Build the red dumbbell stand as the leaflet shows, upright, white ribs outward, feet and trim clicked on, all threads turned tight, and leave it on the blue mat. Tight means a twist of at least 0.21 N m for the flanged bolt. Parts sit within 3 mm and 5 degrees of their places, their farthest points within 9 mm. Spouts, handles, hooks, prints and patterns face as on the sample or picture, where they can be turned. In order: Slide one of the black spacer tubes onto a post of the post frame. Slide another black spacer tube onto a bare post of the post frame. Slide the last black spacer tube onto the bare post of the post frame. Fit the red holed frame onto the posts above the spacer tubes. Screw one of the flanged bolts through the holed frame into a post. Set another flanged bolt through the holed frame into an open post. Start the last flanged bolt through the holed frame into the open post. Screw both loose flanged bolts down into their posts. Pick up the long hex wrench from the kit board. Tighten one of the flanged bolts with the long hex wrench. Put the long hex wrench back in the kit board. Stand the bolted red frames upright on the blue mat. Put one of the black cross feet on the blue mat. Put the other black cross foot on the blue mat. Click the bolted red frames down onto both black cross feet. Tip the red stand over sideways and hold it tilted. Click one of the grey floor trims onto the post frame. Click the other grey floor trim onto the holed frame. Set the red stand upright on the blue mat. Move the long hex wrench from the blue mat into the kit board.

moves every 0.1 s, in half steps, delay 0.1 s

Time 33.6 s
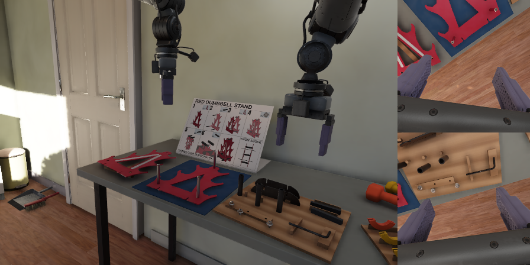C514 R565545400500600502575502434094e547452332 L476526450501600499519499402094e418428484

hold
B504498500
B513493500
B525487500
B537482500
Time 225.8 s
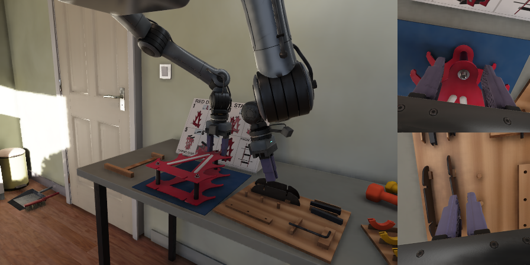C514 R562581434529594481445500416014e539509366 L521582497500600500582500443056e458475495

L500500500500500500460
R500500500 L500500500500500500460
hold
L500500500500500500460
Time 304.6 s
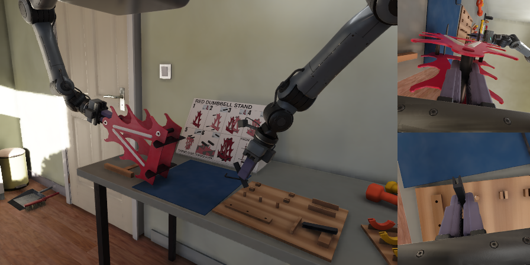C514 R532579439456586527554501584008e591465378 L421553496589530466526405483015e351452498

R394490552539500556500
R397490550537500554500
R402492550530500545500
R408498549523500535500
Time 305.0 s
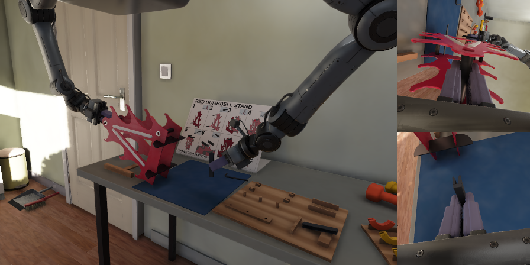C514 R509577450428551546554500584008e582479381 L421553496589530466526405483015e351452498

R420502546516500523500
R434504538509500515500
R444504536506500510500
R447506532507500508500
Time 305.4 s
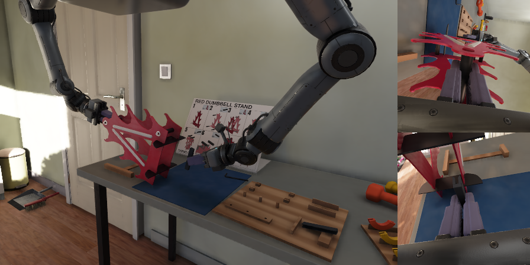C514 R492577460420533550553500584008e571490387 L421553496589530466526405483015e351452498

R462504525506500506500
R476502514502500503500
R490500506
R497500502
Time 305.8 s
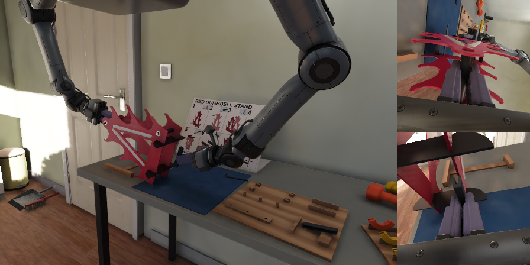C514 R484578465419529551553500585008e566494390 L421553496589530465526405483015e351452498

hold
hold
R498500501
R495498503
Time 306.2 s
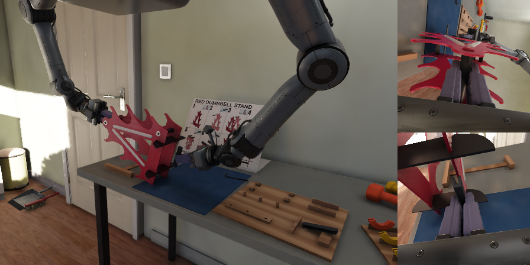C514 R484578465419529551553500585008e566494391 L421553496589530465526405483015e351452498

R490496506
R488494507
R488496507
R490496506501498502500
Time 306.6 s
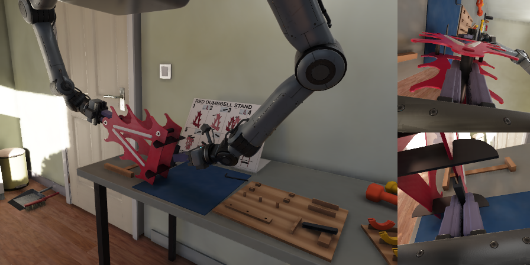C514 R481577467419529551553500584008e565494392 L421553496589530465526405483015e351452498

R491496505
R493496504
R495498503
R497500502
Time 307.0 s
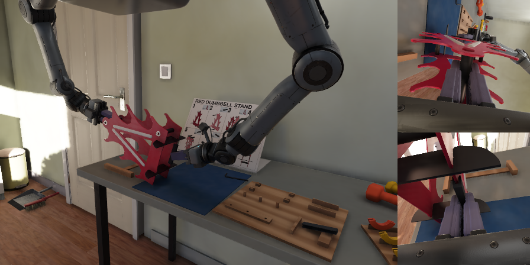C514 R480576468418528551553500585009e565494393 L421553496589530465526405483015e351452498

hold
R497500502
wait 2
R493498504
R491498505 L508500498
R488496507500500500500 L510500497
R483494510 L511500496
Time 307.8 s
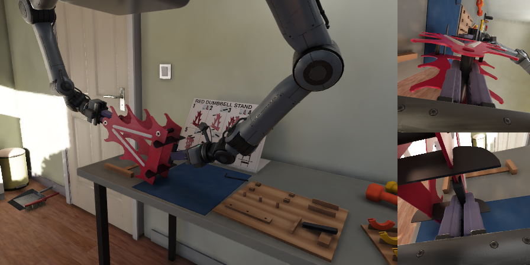C514 R480576468419529551553500585009e565494392 L421553496589530466526405483015e351452498

R479492512 L513500494
R476492514 L515500493
R473490517 L516500492
R471490518 L518502491
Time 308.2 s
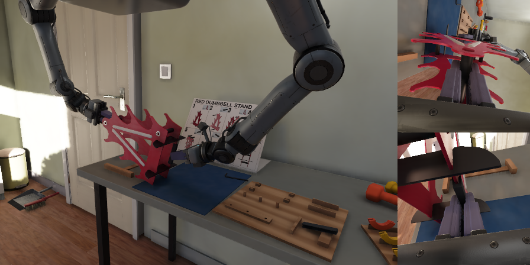C514 R480576468419529551554500584009e565494393 L421553496589530466526405483015e351452498

L520502490
hold
L523500491
hold
hold
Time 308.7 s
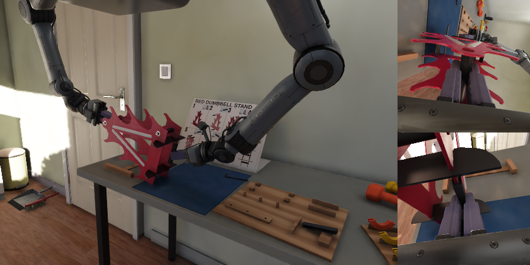C514 R480576468419529551553500584009e565494393 L421553496589530466526405483015e351452498

R476492514 L521500492
R481494511 L517500494
R490498506 L516498495
R498502501 L512498497
R503504498 L511498498
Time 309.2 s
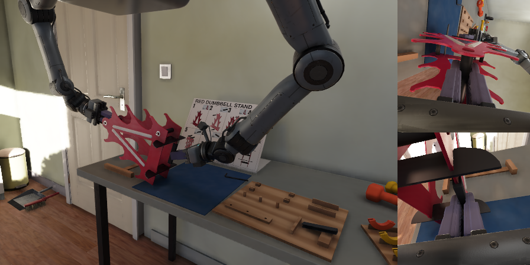C514 R480576468419529551554500584009e565494392 L421553496589531466526405483015e351451498

R507504496 L506498499
hold
R507506496 L504498500
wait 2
R507506496500498500511
hold
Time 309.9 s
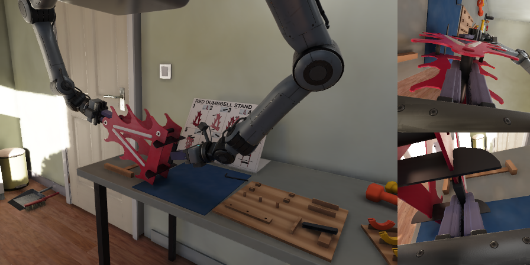C514 R480576468419528551553500584009e565494392 L421553496589531466526405483015e351451498

hold
R507504496
hold
hold
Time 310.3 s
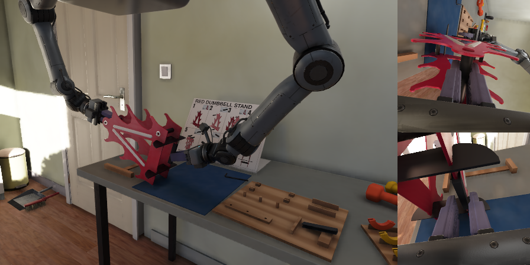C514 R481576467419528551553500585020e565494392 L422553496589530465526405483015e351451498

R505502497
R514502492
R531502481
R548500471
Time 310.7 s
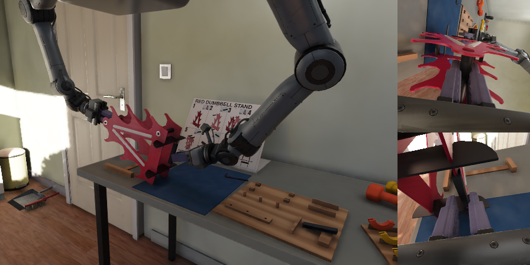C514 R484577465419528551553500585020e566493391 L422553496589530465526405483015e351451498

R565494461
R576488452
R582486446497502495500
R583488443491502489500
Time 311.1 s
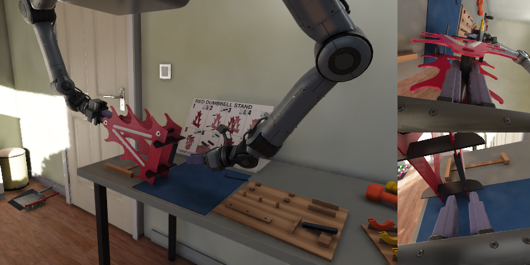C514 R500575455420530551554500584020e576486382 L422553496589530465526405483015e351451498

R584492442488504484500e553440461
R585498439483504480500e550438458
R584500438481504476500e543438455
R583500436481506476500e535438453
